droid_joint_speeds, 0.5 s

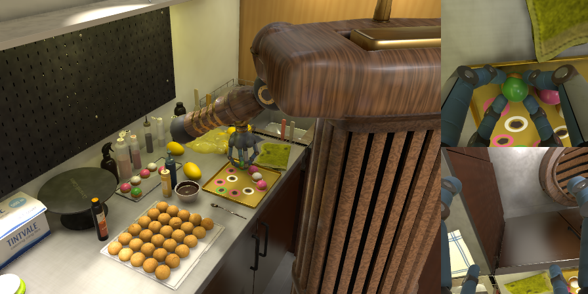R joints 89 69 -103 138 66 -97 -37, 426 -360 229, 0 0 -100, 4 100 0, 195, tips 0 -110 179, 109 0 179, 0 109 179, -109 0 179. L joints 50 57 -100 91 60 -81 139, 645 213 30, -5 -5 -100, 5 -100 5, 41, tips 0 30 179, 31 0 179, 0 -30 179, -33 1 179. Torso joints 520. Base. Camera -861 521 1035, 85 -11 -51, -13 -99 0

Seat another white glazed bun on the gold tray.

[0.00, 0.00, 0.00, 0.00, 0.00, 0.00, 0.00, 0.00, 0.000, 0.000, 0.000, 0.000, 0.000, 0.000, 0.000, 0.000, 0.000, 0.000, 0.000, 0.000, 0.03, 0.10, 0.04, 0.13, 0.09, -0.09, 0.05, 0.69, 0.000, 0.016, 0.000, 0.018, 0.000, 0.000, 0.000, -0.017, 0.000, -0.015, -0.002, 0.000, 0.000, 0.000, 0.000, 0.000]
